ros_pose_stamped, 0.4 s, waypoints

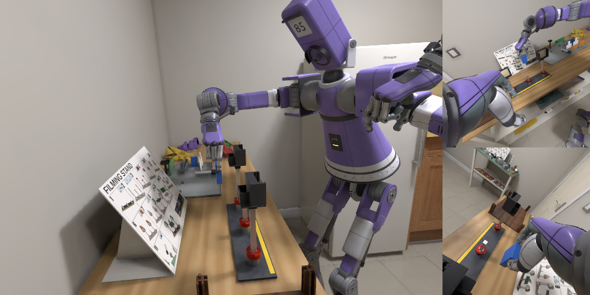R 544 -40 1036, 0 1 -100, 40 92 0, 21, tips 15 21 124, 15 71 125, 6 45 63, -10 42 56. L 259 294 1163, -13 -22 -97, -86 51 0, 29, tips 15 -16 124, 15 -78 125, 7 -43 74, -10 -40 66. Base. Camera 858 626 1283, -43 -87 -25, -89 46 -6
right_pose: {position: {x: 0.5443, y: -0.0401, z: 1.0356}, orientation: {x: -0.206, y: -0.979, z: -0.002, w: 0.002}}
right_gripper: {position: 0.0215}
right_thumb: {thumb_x: 0.0147, thumb_y: 0.0214, thumb_z: 0.1241}
right_index: {index_x: 0.0149, index_y: 0.0712, index_z: 0.1253}
right_middle: {middle_x: 0.0062, middle_y: 0.0446, middle_z: 0.0632}
right_ring: {ring_x: -0.0103, ring_y: 0.0424, ring_z: 0.0558}
left_pose: {position: {x: 0.2590, y: 0.2938, z: 1.1630}, orientation: {x: 0.494, y: -0.860, z: 0.062, w: 0.110}}
left_gripper: {position: 0.0295}
left_thumb: {thumb_x: 0.0148, thumb_y: -0.0160, thumb_z: 0.1240}
left_index: {index_x: 0.0148, index_y: -0.0776, index_z: 0.1252}
left_middle: {middle_x: 0.0066, middle_y: -0.0434, middle_z: 0.0741}
left_ring: {ring_x: -0.0098, ring_y: -0.0402, ring_z: 0.0662}
base: {forward: 0.0000, left: 0.0000, turn_left: 0.000}

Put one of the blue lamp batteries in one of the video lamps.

right_pose: {position: {x: 0.5648, y: 0.0886, z: 1.1374}, orientation: {x: -0.199, y: -0.980, z: -0.004, w: -0.003}}
right_gripper: {position: 0.0064}
right_thumb: {thumb_x: 0.0162, thumb_y: 0.0345, thumb_z: 0.1218}
right_index: {index_x: 0.0165, index_y: 0.0590, index_z: 0.1230}
right_ring: {ring_x: -0.0103, ring_y: 0.0421, ring_z: 0.0564}
left_pose: {position: {x: 0.2588, y: 0.2938, z: 1.1632}, orientation: {x: 0.494, y: -0.860, z: 0.063, w: 0.110}}
left_thumb: {thumb_x: 0.0142, thumb_y: -0.0155, thumb_z: 0.1240}
left_index: {index_x: 0.0148, index_y: -0.0777, index_z: 0.1252}
left_middle: {middle_x: 0.0066, middle_y: -0.0432, middle_z: 0.0738}
left_ring: {ring_x: -0.0099, ring_y: -0.0401, ring_z: 0.0654}
